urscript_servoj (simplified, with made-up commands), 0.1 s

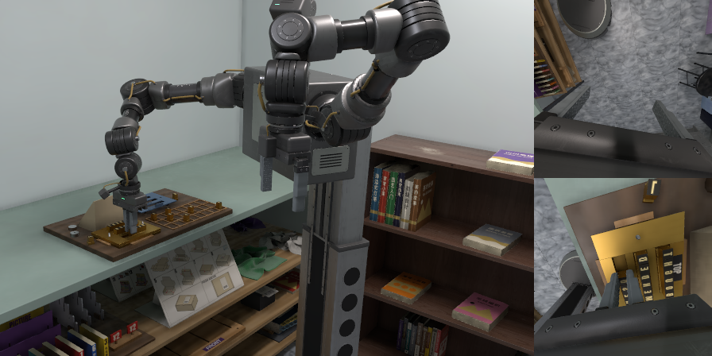R joints 83 43 -111 107 -66 -13 -52, 454 -305 54, 0 0 -100, 42 -91 0, 14. L joints -9 130 13 113 -74 36 126, 383 504 420, 0 0 -100, 0 100 0, 110. Torso joints 840. Base. Camera 888 1362 762, -46 -84 -30, -88 47 4
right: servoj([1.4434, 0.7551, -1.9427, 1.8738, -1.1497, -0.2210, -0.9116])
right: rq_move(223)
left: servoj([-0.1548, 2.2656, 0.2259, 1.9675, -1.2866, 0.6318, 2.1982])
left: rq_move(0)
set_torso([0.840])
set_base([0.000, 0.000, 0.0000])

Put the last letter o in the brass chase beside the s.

right: servoj([1.4426, 0.7510, -1.9456, 1.8742, -1.1555, -0.2253, -0.9057])
right: rq_move(198)
left: servoj([-0.1551, 2.2664, 0.2268, 1.9679, -1.2865, 0.6324, 2.1993])
